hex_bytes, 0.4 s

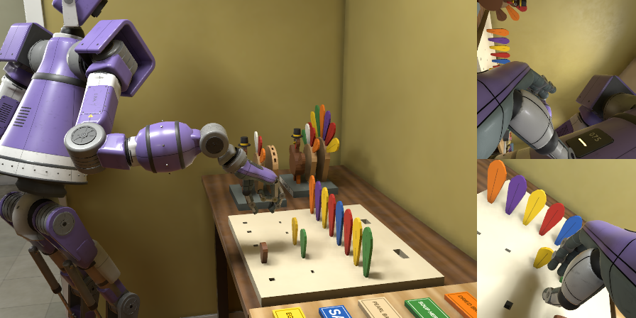R 51 443 1149, 8 100 5, 98 -8 17, 25, tips 15 26 124, 24 67 126, 6 67 125, -10 40 66. L -492 347 1541, 3 -70 -72, -100 -5 0, 96, tips 15 12 123, 21 -106 124, 4 -106 125, -13 -107 122. Base. Camera 583, -1 27 96, 100 3 0

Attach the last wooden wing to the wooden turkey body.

51174A9418107AF800BC8800800800800800800800800800800800800800800800800800800000800800800800800800800800800800800800800800800
